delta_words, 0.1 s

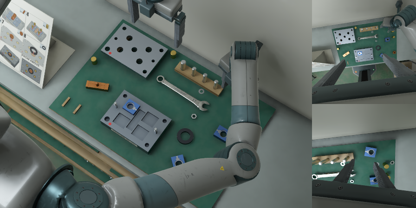R 217 1558 727, -1 100 0, 65 0 -76, 64. L -29 1178 736, 0 100 0, 82 0 -57, 128. Base. Camera 1658, -2 92 40, 100 3 0

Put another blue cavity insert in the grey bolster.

R right 37 down 29 away 3 cw 1 tipright 1 L right 0 tipaway 0 B500500500
